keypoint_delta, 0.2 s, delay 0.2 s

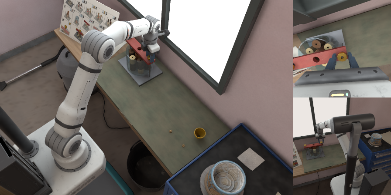R 23 1089 963, 0 100 1, 45 1 -89, 37. Base. Camera 1285, 0 84 55, 100 0 0

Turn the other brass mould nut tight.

R500499500509500485493500515
